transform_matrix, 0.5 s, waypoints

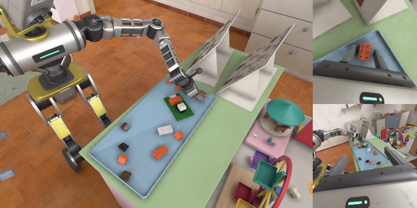R 456 -239 343, 11 98 -17, 99 -10 3, 110. L 475 533 25, 31 56 -77, 88 -48 0, 52. Base. Camera 856 -93 774, -49 42 -76, 65 76 0
right matrix: -0.011 0.994 0.105 0.456 0.168 -0.102 0.981 -0.239 0.986 0.029 -0.166 0.343; gripper: 0.110
left matrix: 0.368 0.877 0.310 0.475 0.671 -0.481 0.564 0.533 0.643 0.000 -0.766 0.025; gripper: 0.052
base: 0.000 0.000 0.000

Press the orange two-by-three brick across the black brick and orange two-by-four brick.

right matrix: -0.011 0.994 0.105 0.456 0.168 -0.101 0.981 -0.238 0.986 0.029 -0.165 0.343
left matrix: 0.374 0.873 0.315 0.474 0.668 -0.488 0.561 0.532 0.644 0.001 -0.765 0.032; gripper: 0.021
